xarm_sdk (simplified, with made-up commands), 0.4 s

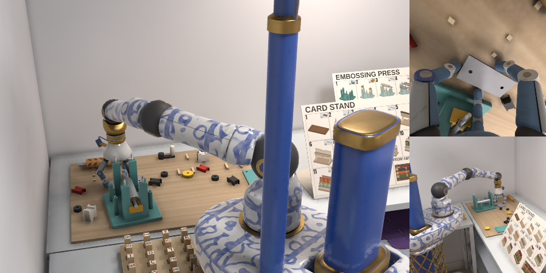R 694 -9 25, 0 0 -100, -43 -90 0, 71, tips 0 -44 147, 38 22 147, -37 22 147. Base. Camera -634 921 935, 64 -64 -43, -71 -70 -1
arm.set_servo_cartesian([694.2, -8.7, 24.9, 179.9, 0.0, -25.5])
arm.set_gripper_position(427)
arm.move_thumb(0.0, -44.2, 146.8)
arm.move_index(37.8, 21.7, 146.7)
arm.move_middle(-37.3, 22.0, 146.7)
base.move(0.0, 0.0, 0.0)

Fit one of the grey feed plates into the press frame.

arm.set_servo_cartesian([691.1, -7.4, 22.4, 180.1, 0.1, -25.5])
arm.set_gripper_position(444)
arm.move_thumb(0.0, -44.5, 146.8)
arm.move_index(39.1, 22.3, 147.2)
arm.move_middle(-40.3, 22.0, 147.0)
base.move(0.1, -0.1, 0.0)
